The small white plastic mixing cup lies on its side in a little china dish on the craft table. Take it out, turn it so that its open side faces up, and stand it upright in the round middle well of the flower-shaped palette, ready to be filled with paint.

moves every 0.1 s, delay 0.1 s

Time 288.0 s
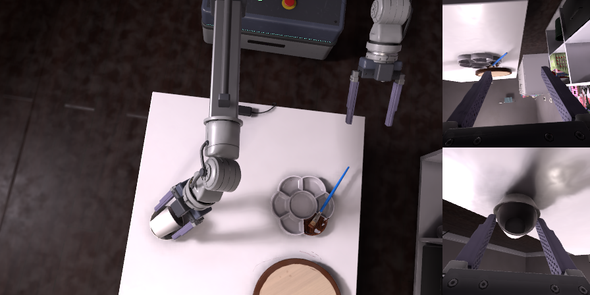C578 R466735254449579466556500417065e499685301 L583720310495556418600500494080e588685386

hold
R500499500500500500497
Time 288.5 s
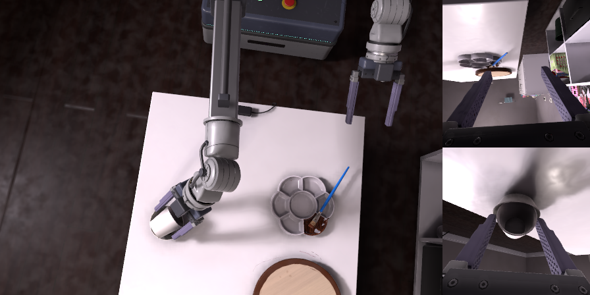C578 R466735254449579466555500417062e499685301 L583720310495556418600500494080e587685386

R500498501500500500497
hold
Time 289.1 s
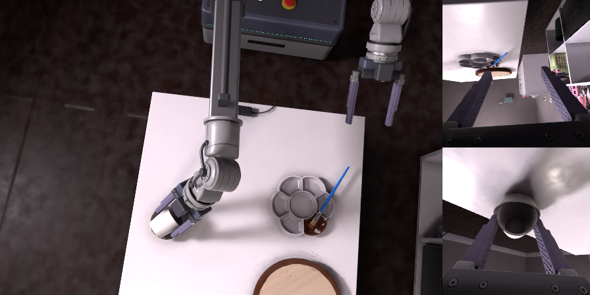C578 R466735254449579466555500417055e499685301 L583720310495556418600500494080e588685386

R500495500499500502500
R500487501496501507500
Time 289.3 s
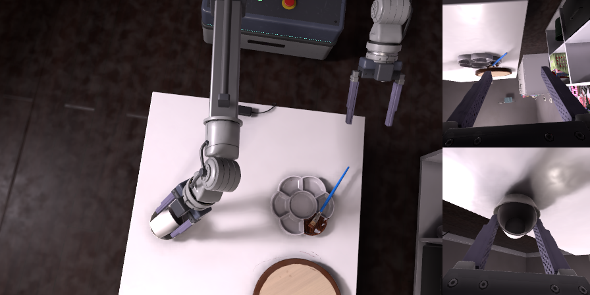C578 R466735254449579466555500417054e499685301 L583720310495556418600500495080e588685386

R505481501490503507500
R515479503482506503500
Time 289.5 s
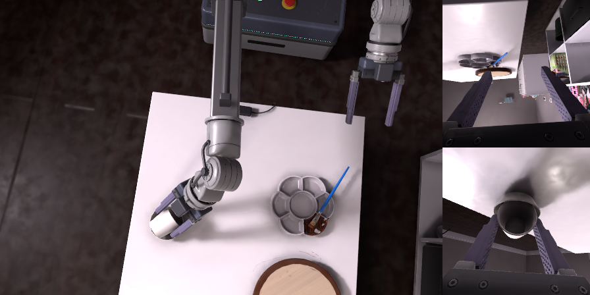C578 R466733254446577465555500416054e501685301 L583720310495556418600500495080e588685386

R527481504475509495500
R536485505471510487500
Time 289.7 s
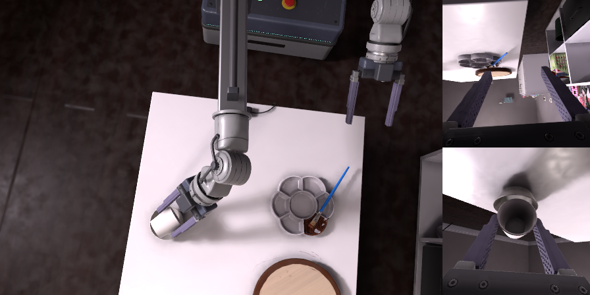C578 R468730255443571459552494415054e505685305 L583720310495556418600500495080e588685386

R542488505470511480500
R544491506471511475500
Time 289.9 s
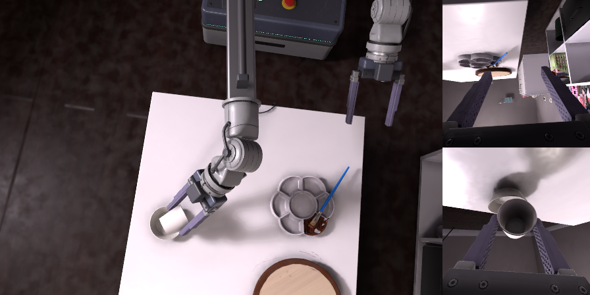C578 R475727255444567450545475415054e509685312 L583720310495556418600500495080e588685386

R544493505473510472500
R544494505476509470500
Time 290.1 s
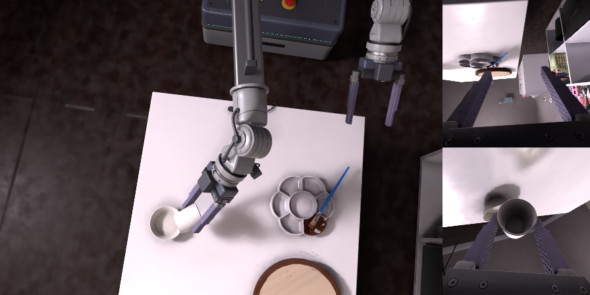C578 R483725257450564441534452419054e513685318 L583720310495556418600500494080e587685386

R543495505479509467500
R543495506481509466500
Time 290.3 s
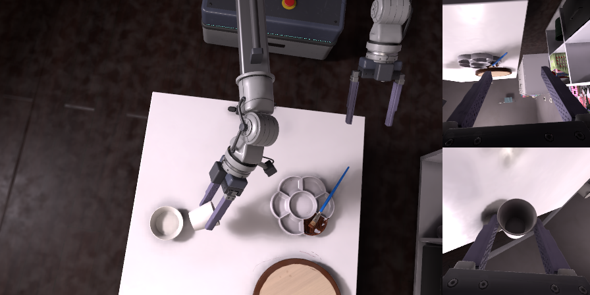C578 R492724257459563434518434427054e516685324 L583720310495556418600500494080e587685386

R542496506484509464500
R542497506488509463500
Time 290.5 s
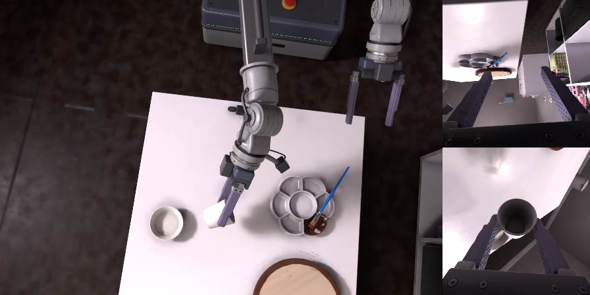C578 R500724258469562428497423436054e518685329 L583720310495556418600500494080e587685386

R542499505491508462500
R541500505494508462500
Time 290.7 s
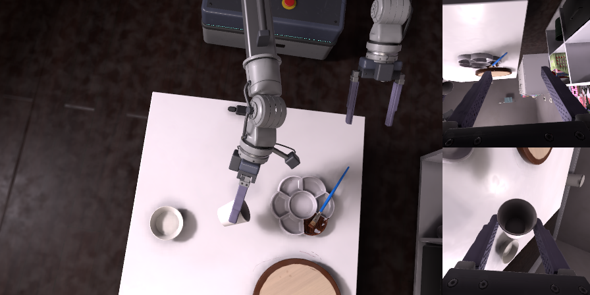C578 R508723259479561424475421444054e519685332 L583720310495556418600500494080e588685386

R540500505497508461500
R540501506500509461500
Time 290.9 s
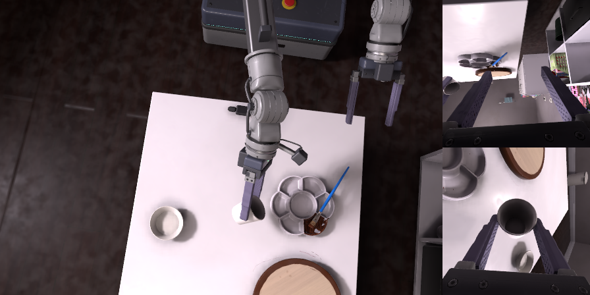C578 R514723260487561422458425448054e520685334 L583720310495556418600500495080e588685386

R540501506503509462500
R542502506507509462500
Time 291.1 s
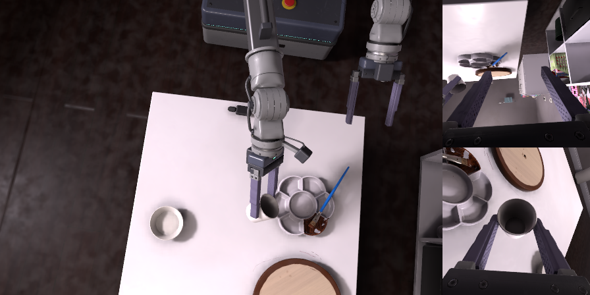C578 R523724261501562421433442453054e520685335 L583720310495556418600500495080e588685386

R541503505509508466500
R541505505511508470500
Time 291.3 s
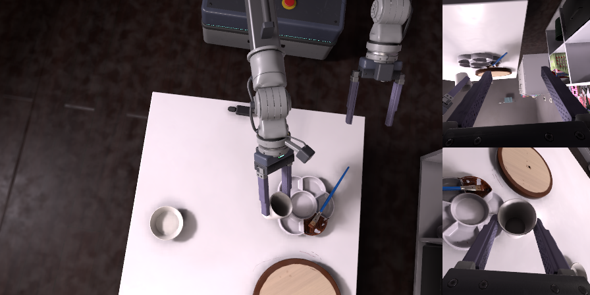C578 R529724262509562422421457456054e521685335 L583720310495556418600500495080e588685386

R536506505512506478500
R528508504511505486500
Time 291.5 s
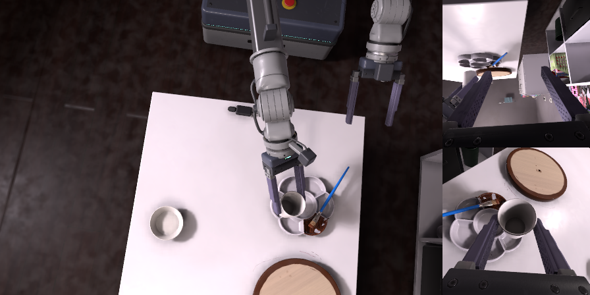C578 R539725263521564426410483459054e523685334 L583720310495556418600500495080e588685386

R517507502508503493500
R509504501
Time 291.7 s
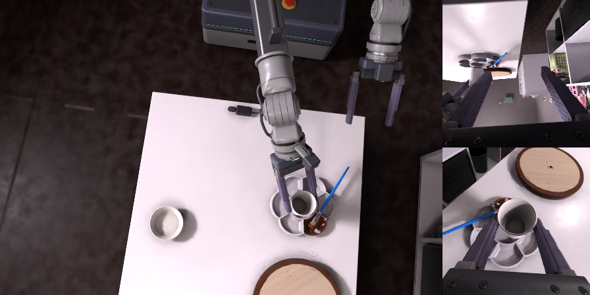C578 R545727264526567430408496462054e526685332 L583720310495556418600500495080e588685386

hold
R500499501500499500500
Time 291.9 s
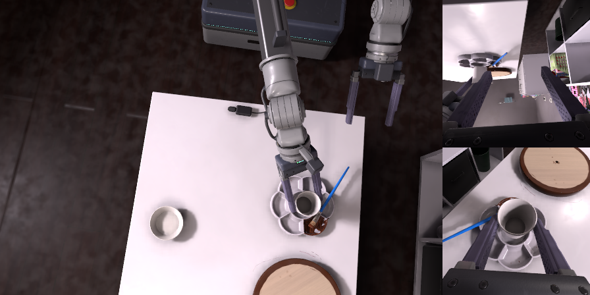C578 R547728264527569433407500463054e527685331 L583720310495556418600500494080e587685386

hold
hold
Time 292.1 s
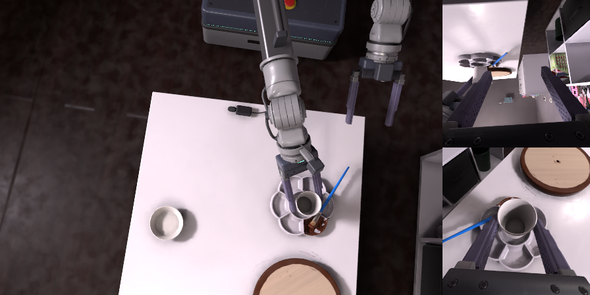C578 R548728264527569433407500463054e527685331 L583720310495556418600500494080e587685386

R499499500500500500500
R499504500e500505500 L500504500e500505500
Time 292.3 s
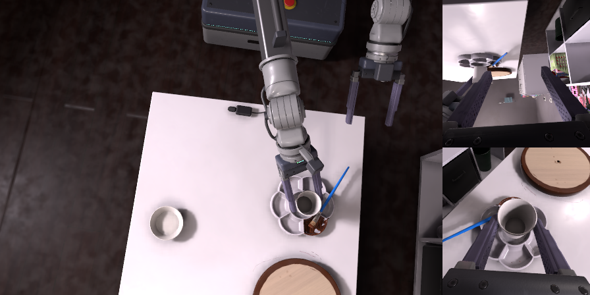C578 R547728264527569433407500462054e527685331 L583720310495556418600500494080e588685386

R499511500e500512500 L500511500e500512500
R500517500e501518500 L500517500e500518500
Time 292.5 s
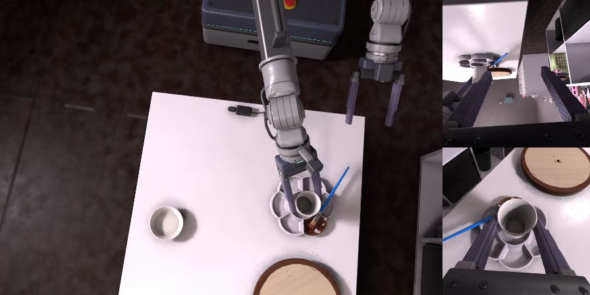C578 R547729264527569433407500462054e527685331 L583721310495556418600500494080e588685386

R500516500e501517500 L500516500e500517500
hold
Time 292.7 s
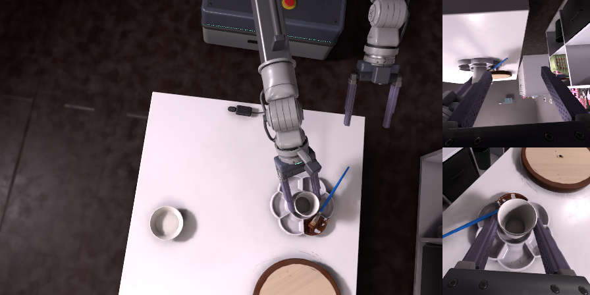C578 R547733264527569433407500462054e527688331 L583725310495556418600500494080e588688386

L499502501
hold
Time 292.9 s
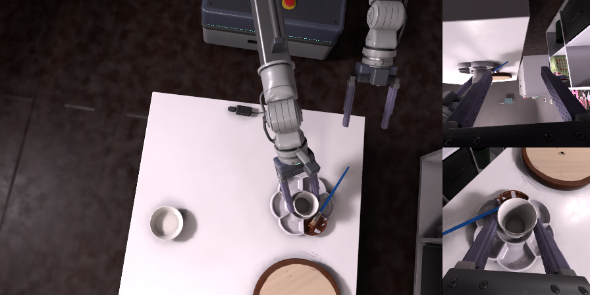C578 R547734264527569433407500462054e527691331 L583726310495556418600500494080e588691386

hold
L500499500
hold
R500499500500500500526
hold
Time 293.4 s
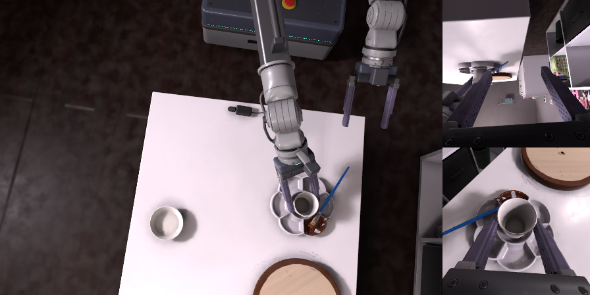C578 R547734264527569433407500462054e527691331 L583726310495557418600500494080e587691386

hold
R500499501
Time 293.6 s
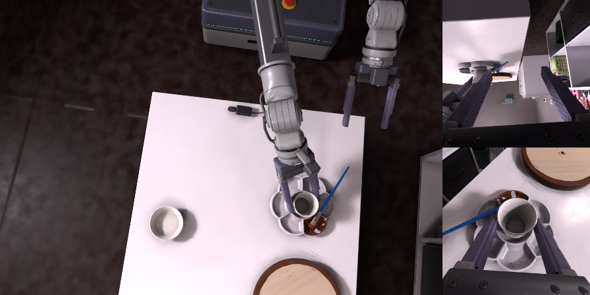C578 R547734264527569433407500462060e527691331 L583726310495557418600500494080e587691386

hold
hold
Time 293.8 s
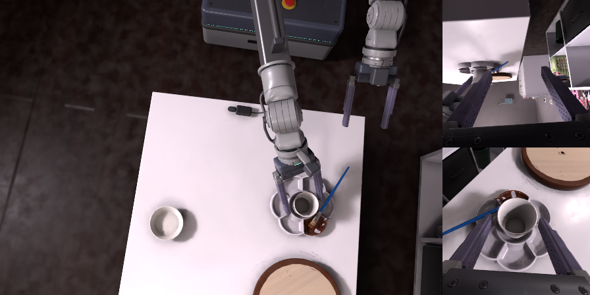C578 R547734264527569433407500462073e527691331 L583726310495557418600500494080e587691386

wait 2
R499497503498500499500
R496492508496500498500
